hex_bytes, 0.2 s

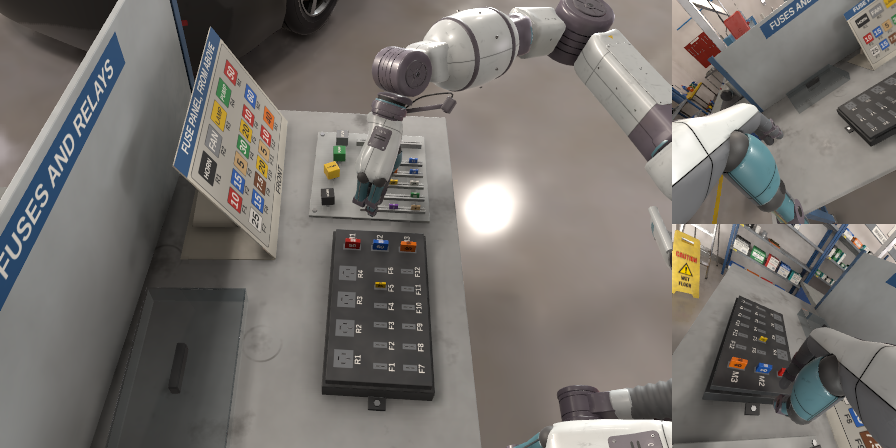R 87 805 712, -3 100 -6, -44 -7 -90, 2, tips 21 42 153, 24 75 155, 9 55 91. L 245 617 154, 0 100 0, 100 0 -4, 119, tips 22 14 152, 30 -130 154, 6 -130 154. Camera 905, 1 77 63, 100 -1 0

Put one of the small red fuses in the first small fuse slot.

6DE5FB7D97DE7FD88FFA68008008008008008008008008008017FF800800800800000800800800800800800800800800
